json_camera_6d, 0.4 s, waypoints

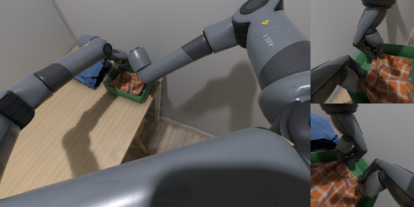R -81 -156 737, -2 49 87, -2 -87 49, 0, tips 17 36 124, 24 49 125, 6 52 124, -13 48 121. L -170 -180 755, -2 51 86, -74 57 -36, 0, tips 17 -45 120, 24 -57 124, 6 -55 123, -13 -52 121. Base. Camera 666, 0 -46 -89
{"right": {"position": [-0.081, -0.156, 0.737], "rotation": [-1.000, 0.012, -0.028, -0.024, -0.871, 0.491], "gripper": 0.000, "thumb": [0.017, 0.036, 0.124], "index": [0.024, 0.049, 0.125], "middle": [0.006, 0.052, 0.124], "ring": [-0.013, 0.048, 0.121]}, "left": {"position": [-0.170, -0.180, 0.755], "rotation": [0.671, 0.644, -0.366, -0.741, 0.567, -0.360], "gripper": 0.000, "thumb": [0.017, -0.045, 0.120], "index": [0.024, -0.057, 0.124], "middle": [0.006, -0.055, 0.123], "ring": [-0.013, -0.052, 0.121]}, "base": [0.000, 0.000, 0.000]}

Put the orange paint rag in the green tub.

{"right": {"position": [-0.077, -0.160, 0.748], "rotation": [-1.000, 0.014, -0.022, -0.023, -0.881, 0.473], "gripper": 0.000, "thumb": [0.020, 0.063, 0.112], "index": [0.023, 0.032, 0.117], "middle": [0.006, 0.044, 0.120], "ring": [-0.012, 0.048, 0.121]}, "left": {"position": [-0.167, -0.185, 0.766], "rotation": [0.670, 0.651, -0.355, -0.742, 0.577, -0.342], "gripper": 0.000, "thumb": [0.020, -0.061, 0.112], "index": [0.023, -0.044, 0.119], "middle": [0.006, -0.049, 0.120], "ring": [-0.013, -0.052, 0.121]}, "base": [0.000, 0.000, 0.000]}
